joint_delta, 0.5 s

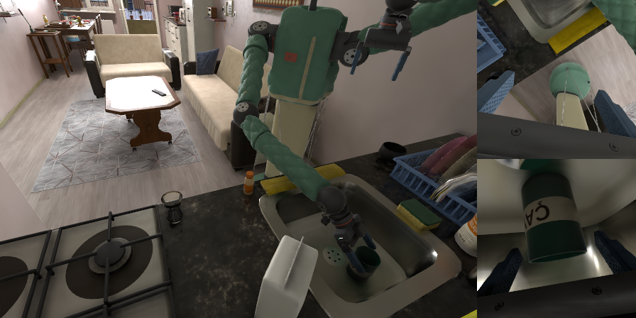R joints 62 -9 -81 51 -106 33 -19, 873 445 843, 26 72 -65, -94 34 0, 99. L joints -20 127 35 127 123 -77 51, 564 309 1316, 0 0 -100, 0 -100 0, 110. Torso joints 768. Camera 1418 204 1486, -76 -30 -58, -40 92 5

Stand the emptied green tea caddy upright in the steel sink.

R553549504618464554608500 L500499499500499500499500
